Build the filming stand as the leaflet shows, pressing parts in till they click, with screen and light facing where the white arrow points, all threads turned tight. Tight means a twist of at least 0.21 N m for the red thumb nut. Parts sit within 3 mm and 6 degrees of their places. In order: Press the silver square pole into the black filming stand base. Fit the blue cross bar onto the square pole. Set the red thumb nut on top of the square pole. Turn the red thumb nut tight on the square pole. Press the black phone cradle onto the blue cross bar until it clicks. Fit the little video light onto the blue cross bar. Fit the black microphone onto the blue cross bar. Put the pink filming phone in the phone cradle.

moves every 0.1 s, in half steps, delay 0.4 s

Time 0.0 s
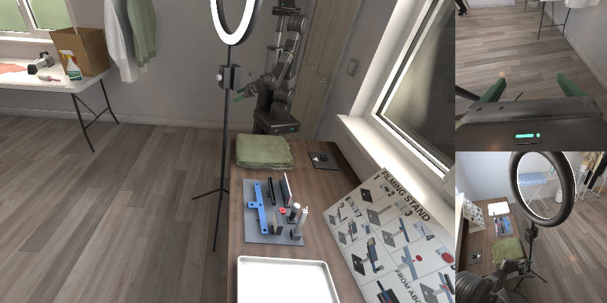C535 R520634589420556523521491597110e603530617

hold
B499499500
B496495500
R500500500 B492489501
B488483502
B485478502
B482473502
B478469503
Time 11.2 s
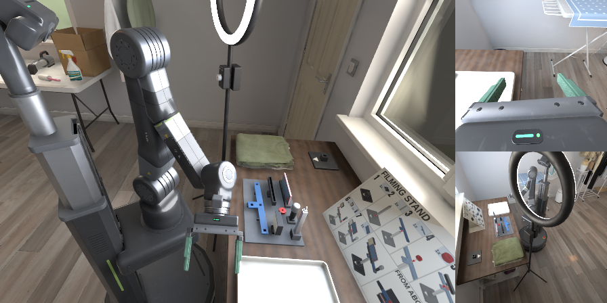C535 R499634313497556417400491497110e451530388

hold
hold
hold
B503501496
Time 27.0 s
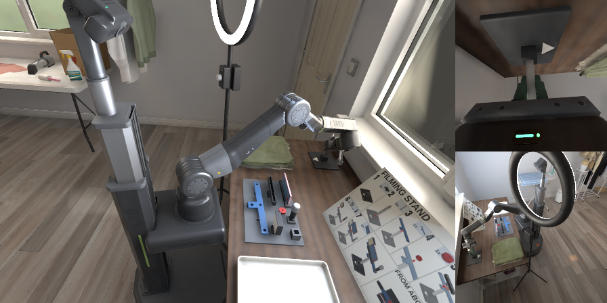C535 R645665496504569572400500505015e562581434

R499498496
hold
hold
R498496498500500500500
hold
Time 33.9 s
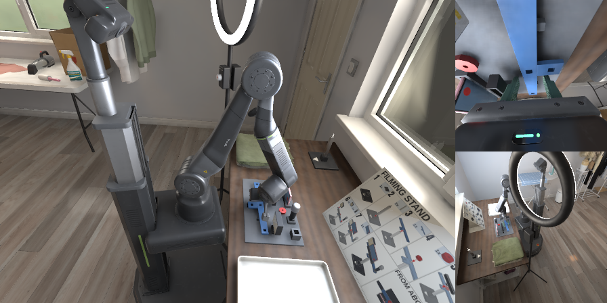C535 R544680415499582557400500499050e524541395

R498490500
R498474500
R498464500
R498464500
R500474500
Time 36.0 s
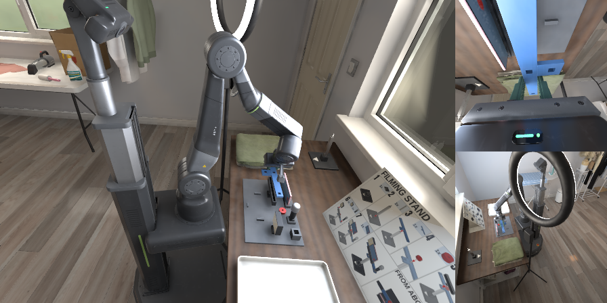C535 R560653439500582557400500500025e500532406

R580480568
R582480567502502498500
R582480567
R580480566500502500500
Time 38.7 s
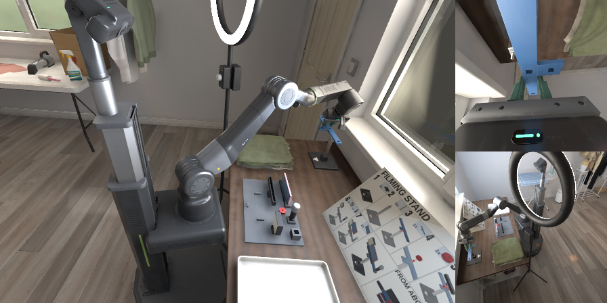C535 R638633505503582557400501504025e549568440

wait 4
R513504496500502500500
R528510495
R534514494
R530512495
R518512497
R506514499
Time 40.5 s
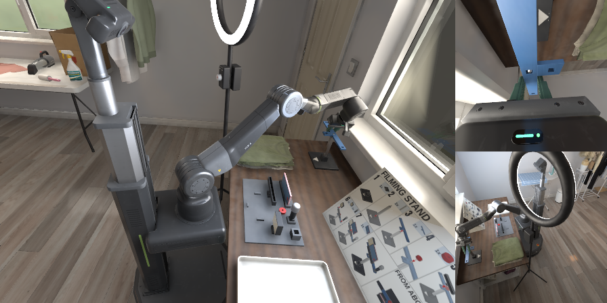C535 R646641504504582557400501505025e555576441

R500500498
hold
R498498498
hold
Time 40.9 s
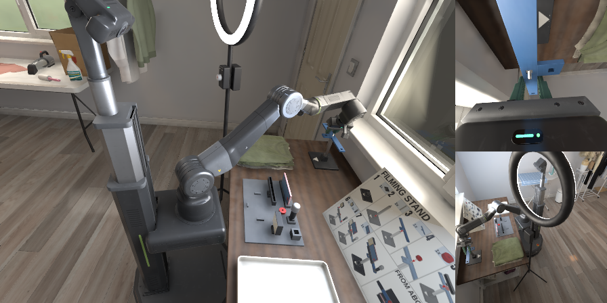C535 R645643504503582557400501505025e556577442

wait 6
R498496498500500500519
R498498498
hold
hold
hold
hold
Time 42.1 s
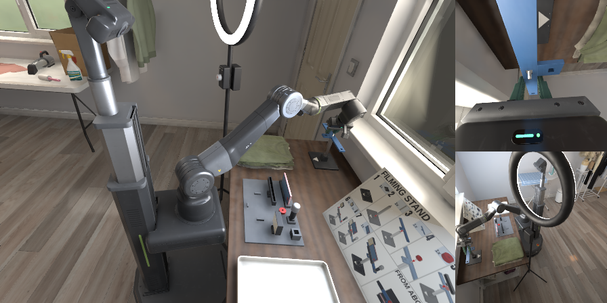C535 R645643504503582557400500505025e556577442

hold
R499486494
R498468488
R494450477500504500500
R486442466500508500493
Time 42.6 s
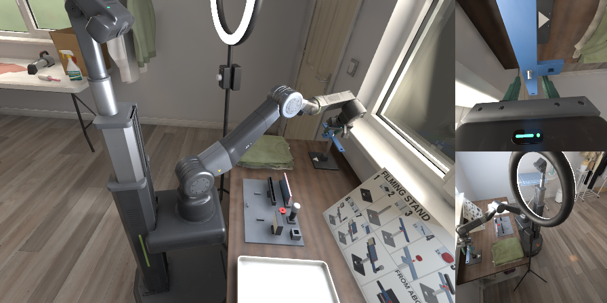C535 R645643504503582557400500505044e556577442

R472450452498514502500
R458472440498524502500
R446490430498532502500
R439498425496536503500
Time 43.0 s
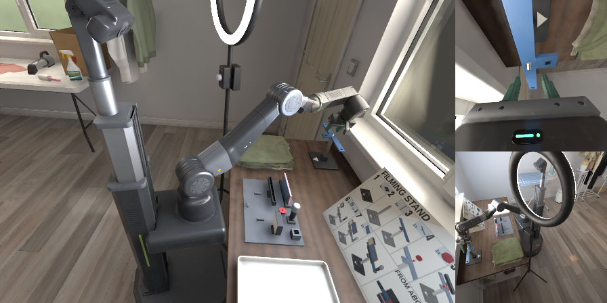C535 R645636501504582557400500507044e554574440

R438500423497536505500
R438502421497536505500
R438502421497536505500
R436502421495536505500
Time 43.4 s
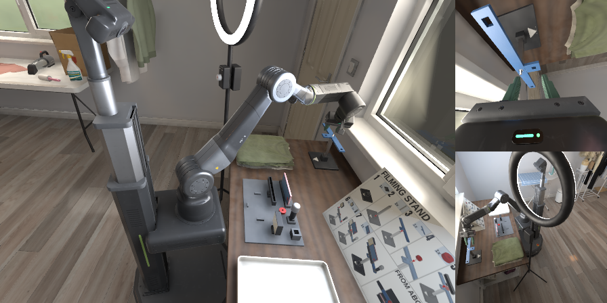C535 R635631488514583554404499527044e542558432

R436502421495538505500
R438502421496538503500
R438500421496536503500
R436500421497536505500
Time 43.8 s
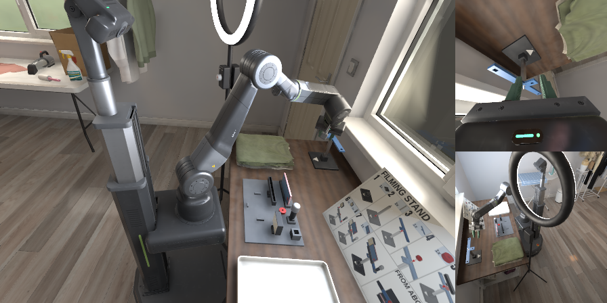C535 R622632471526584547415497552037e526545423

R436502421497536505500
R436502421496536503500
R436502421496538503500
R434502422497538505500
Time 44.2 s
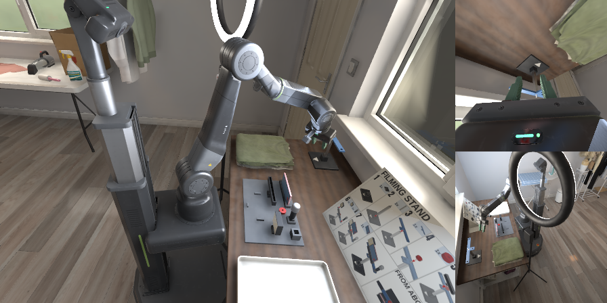C535 R609632454535586537433496574037e511536416

R434502420497536505500
R436502419497536505500
R436502421497538505500
R436502421495538505500
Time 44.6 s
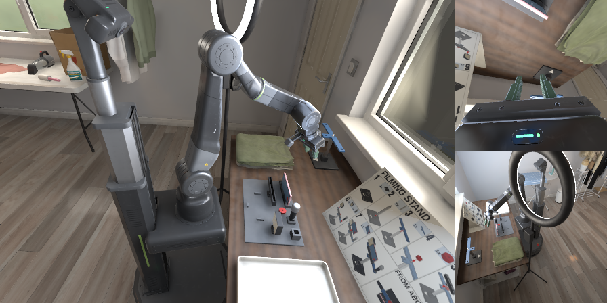C535 R595633437542588524456496590037e496532409

R436502421494536503500
R437502425496536503500
R445502436499532504500
R457502448498524502500
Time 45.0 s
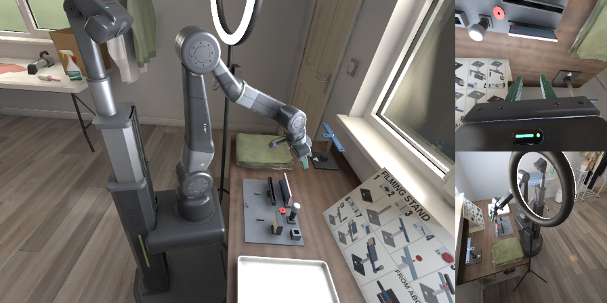C535 R581633419544589510482497598037e481530403

R471502462496516503500
R482502477498510502500
R492500489498506502500
hold
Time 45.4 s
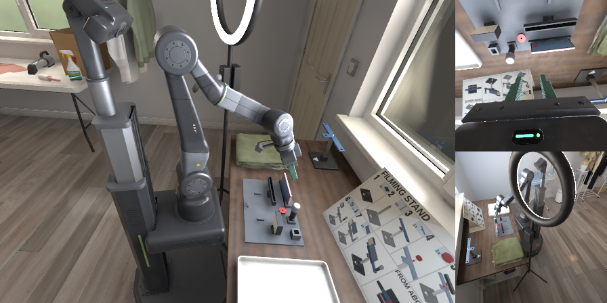C535 R569634404543590498507499600037e468530398

hold
hold
hold
hold
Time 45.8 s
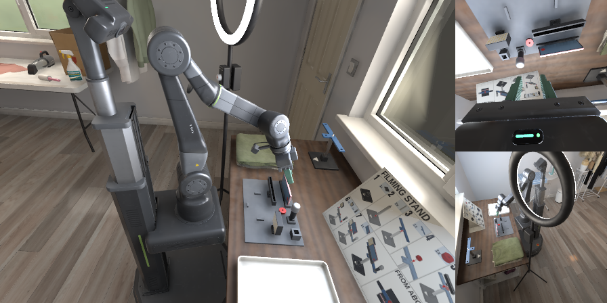C535 R565634400542591494514500599037e464530397

R502502502
hold
hold
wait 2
R500508500e498508500
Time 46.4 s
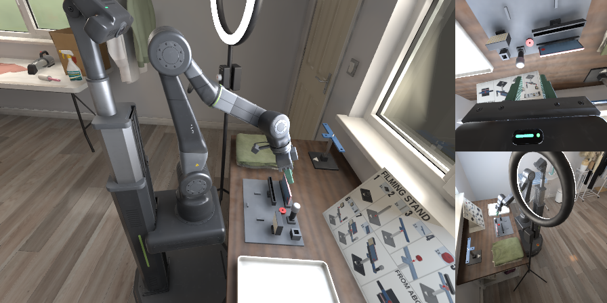C535 R565634400542591494514500599037e465530398

R500522500e498522500
R500534500e498536498
R500544500e500542500
R500552500e506542501
R500552500e506540501
R500546502e502540500
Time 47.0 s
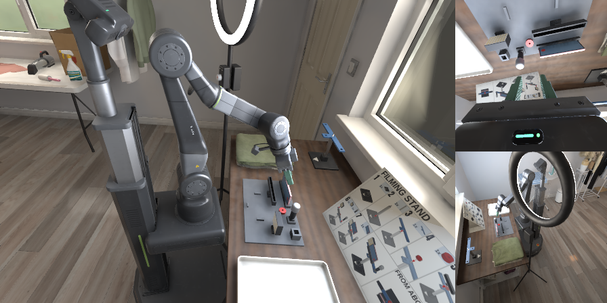C535 R565637400542591494514500599037e465532398

R500540500e498542498
R500542500e498542500
R500542500e498542500
R500542500e500542500
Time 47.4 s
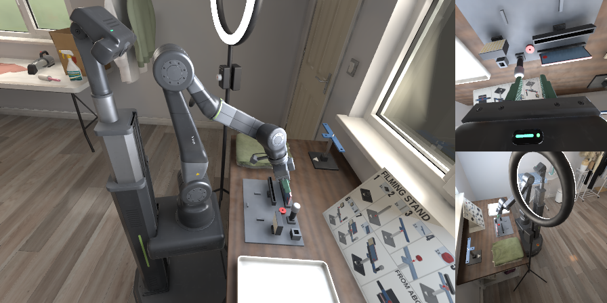C535 R565647400542591494514500599037e466541398

R500542500e498542500
R500542500e498542500
R500542500e498542500
R500536500e494542499
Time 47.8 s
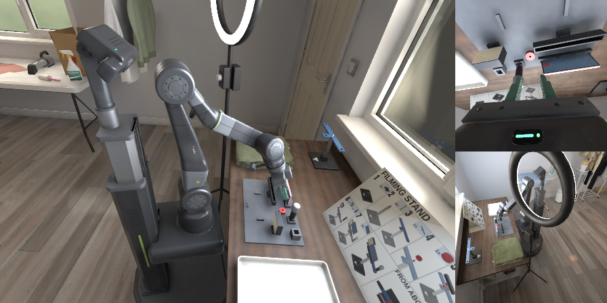C535 R565657400542591494514500599037e466551398

R500526500e489540496
Re491524497
hold
hold
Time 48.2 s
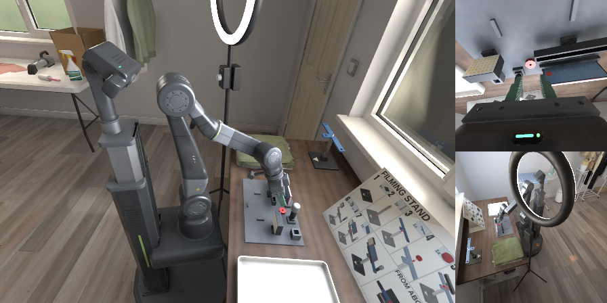C535 R565666400542591494514500599037e466560398

hold
R500502500
hold
hold
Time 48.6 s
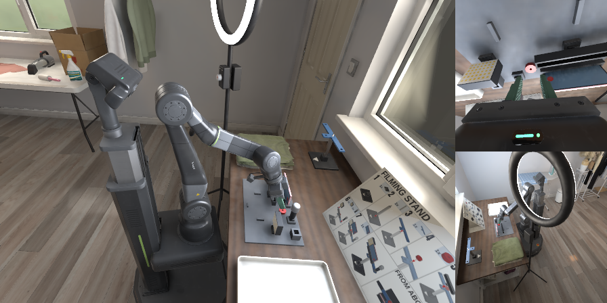C535 R565669400542591494514500599037e464565397

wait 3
R504516499
R508532499
R510542498
R510542498502500498500
R508536499
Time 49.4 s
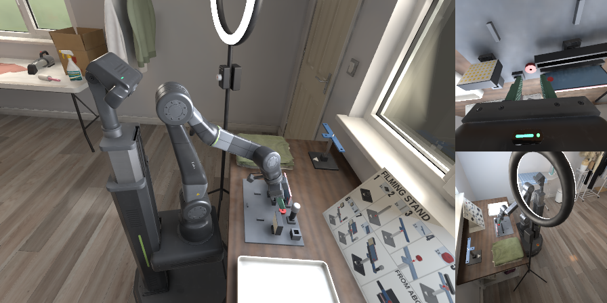C535 R565669400542591494514500599037e465565398

R504524499
R502510500
R500504500
hold
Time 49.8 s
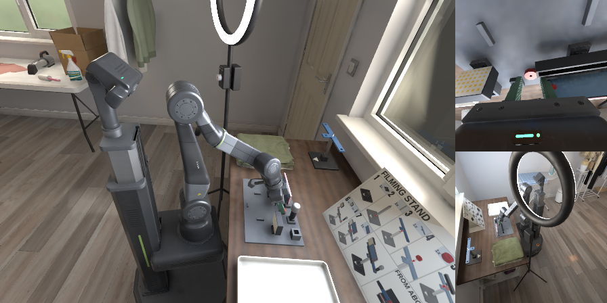C535 R567677400542591494514500599037e473565400

R500500500500498500463
hold
hold
hold
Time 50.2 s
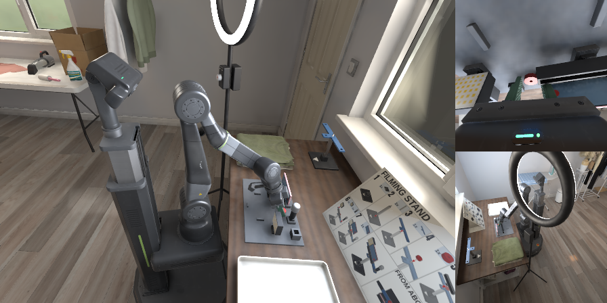C535 R568680399542590495514500599037e476565401

hold
hold
R500498500
R496486501
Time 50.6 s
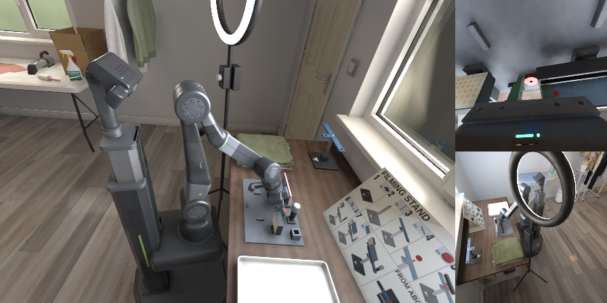C535 R568681399542590495513500599029e476565401

R494474501
R492466501
R492464501
R494470501
R494478501
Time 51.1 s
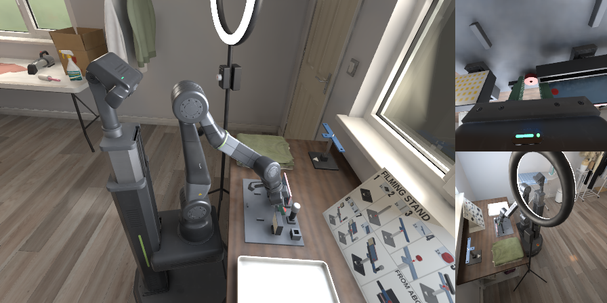C535 R568679399542590495513500599029e475565401

R498488500
hold
R500500500
hold
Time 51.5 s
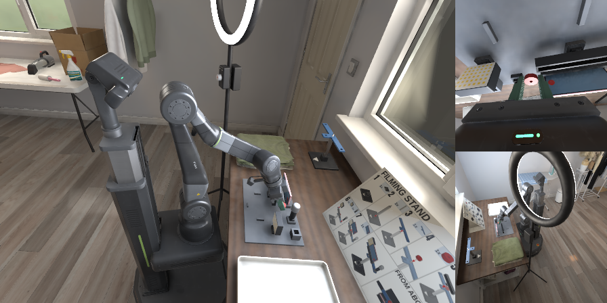C535 R566672400542590495513500599029e468565398

hold
R500496500
R500488500e502486500
R500478500e504474501
R500470500e504466501
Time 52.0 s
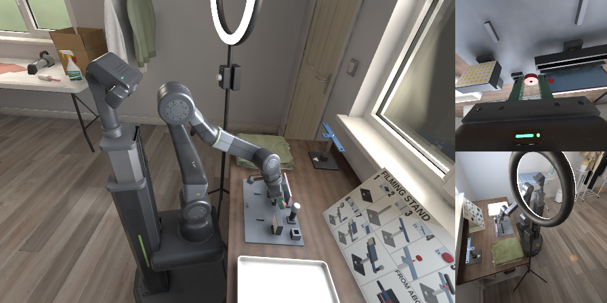C535 R566671400542590495513500599029e466565398

R500464500e502464500
R500456500e498460500
R500448500e494458499
R500448500e494458499
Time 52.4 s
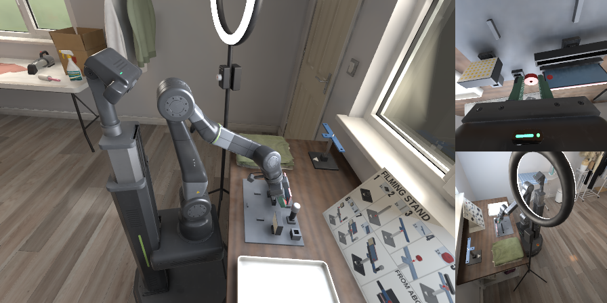C535 R566667400542590495513500599029e466562398

R500454500e500458500
R500456500e500458500
R500456500e500458500
R500456500e500458500
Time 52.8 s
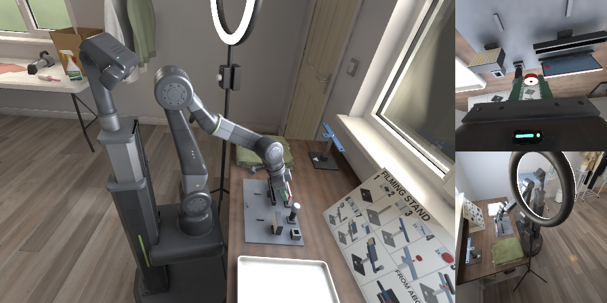C535 R566657400542590495513500599029e465554398

R500456500e500458500
R500458500e502458500
R500458500e502458500
R500460500e504458501
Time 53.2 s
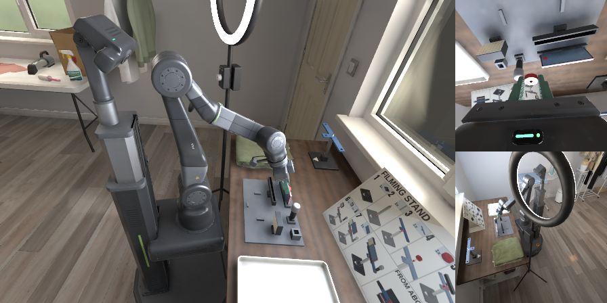C535 R566647400542590495513500599029e465545398

R500458500e502458500
R500456500e500458500
R500458500e502458500
R500458500e502458500
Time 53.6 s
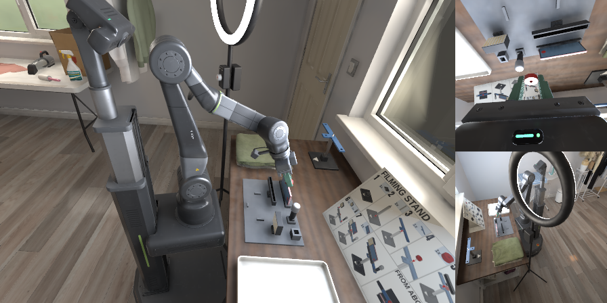C535 R566638400542590495513500599029e465535398

R500456500e500458500
R500456500e500458500
R500458500e502458500
R500460500e502458500
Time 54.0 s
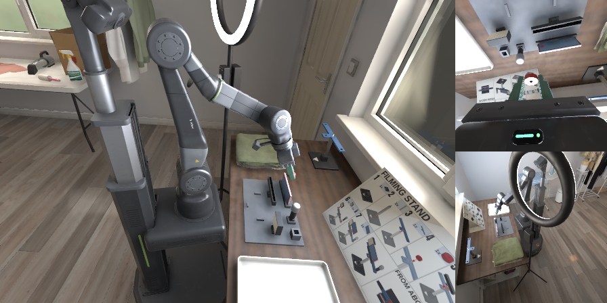C535 R566629400542590495513500599029e465526398

R500458500e502458500
R500456500e502458500
R500456500e500458500
R500458500e502458500
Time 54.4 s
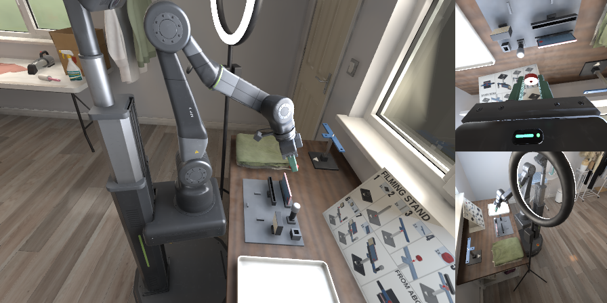C535 R566619400542590495513500599029e465517398

R500458500e502458500
R500462500e504458501
R500466500e509458503
R500474500e511462502
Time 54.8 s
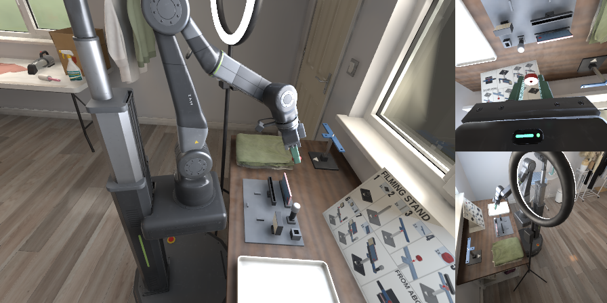C535 R566610400542590495513500599029e465507398

R500484500e506478501
hold
R500496502
hold
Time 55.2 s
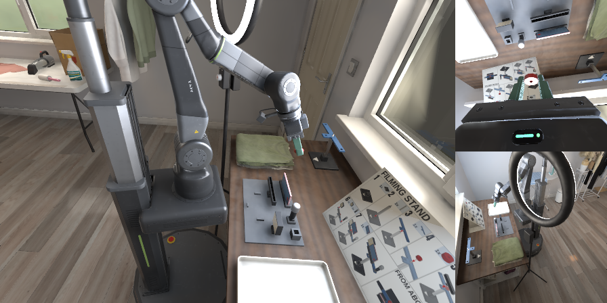C535 R566602400542590495513500599029e465498398

R500498500
hold
hold
R512504512500496500500
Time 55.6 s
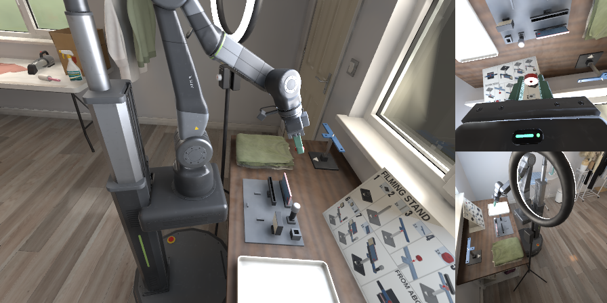C535 R566601400542590495513500599029e466495398

R527510528498490500500
R544518547498484500500
R557522563500478500500
R567526572502474500500
R571528575502472500500
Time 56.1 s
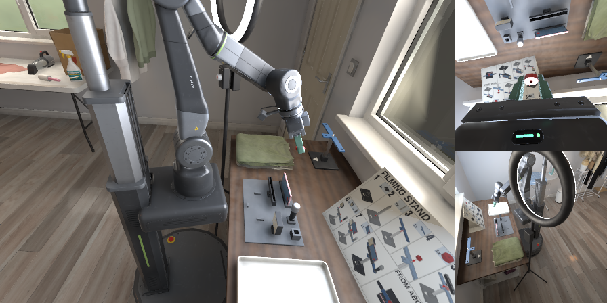C535 R568602401542590496511500599029e467495398

R574528577502472500500
R572528579500472500500
R572528579500470500500
R572528577502470498500
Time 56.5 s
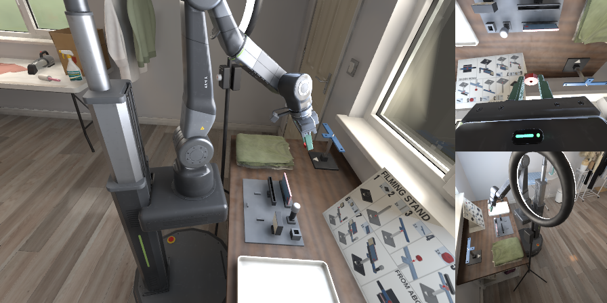C535 R580607415542591502494500600029e483495403

R572528577502470498500
R570528578502472500500
R570528578500472500500
R570526578500470500500
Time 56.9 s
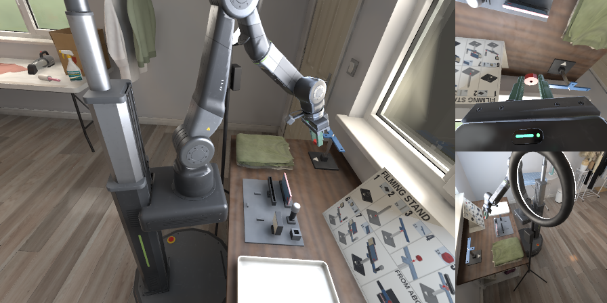C535 R596613432540591511473500596029e502498412

R570526578502470500500
R569528576502472498500
R569528576502472498500
R569526576500472500500
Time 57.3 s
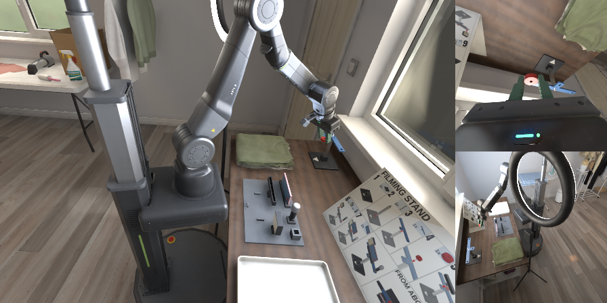C535 R612620449537591519453500588029e519506421

R567526574500472500500
R564524570502474500500
R554520558502478498500
R542516544502482498500
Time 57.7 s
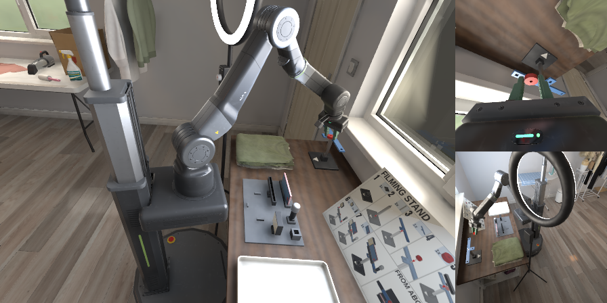C535 R627627466532591527435500576029e534516430

R527508530502488500500
R515504518500494500500
R507500507
hold
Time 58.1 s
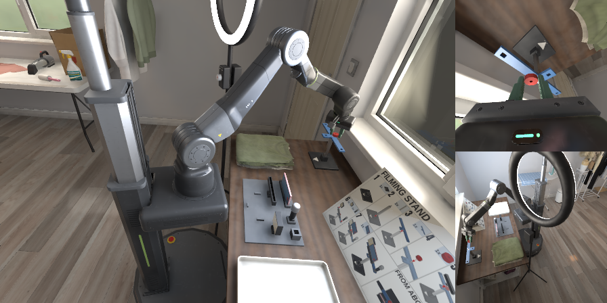C535 R640632481527591533422500563029e547530438

R500498498
hold
R498498498500498500500
hold
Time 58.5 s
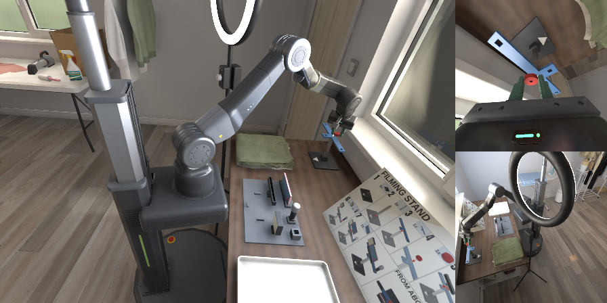C535 R644633485525591534420500559029e551535441

hold
hold
hold
hold
hold
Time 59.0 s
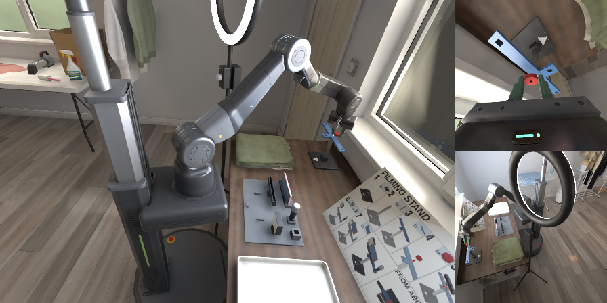C535 R644633485525591534419500559029e551535441

R501500516
R503500532
R505502540
R502502538502502500500
R502506524
R499510508
R498512502
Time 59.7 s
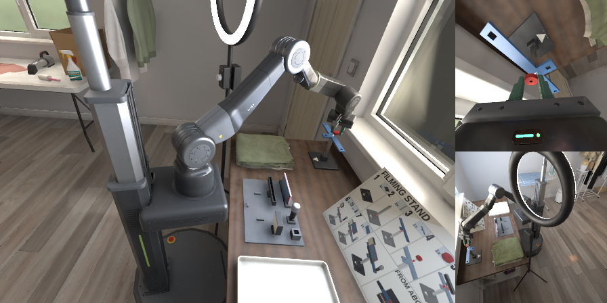C535 R645634489525591534419500559029e551537443

R498512500
R498510498
R500508498
R500504498
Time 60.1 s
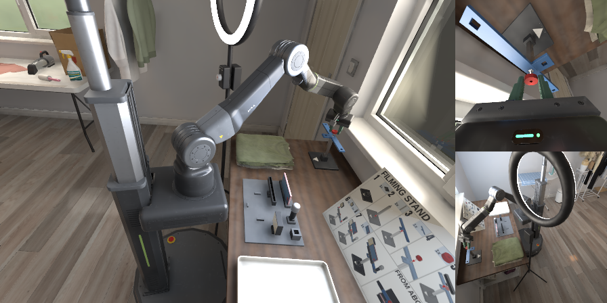C535 R645636494525591534420500560029e552540446

hold
hold
hold
hold
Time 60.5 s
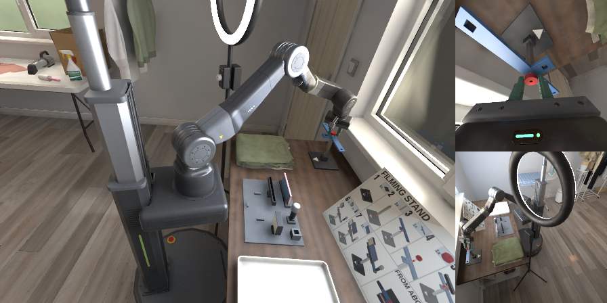C535 R645638494525590534420500560029e553541446

R497496496
R497496494
hold
hold
R498498498
hold
hold
hold
R497498496500500500510
R497498496500500500509
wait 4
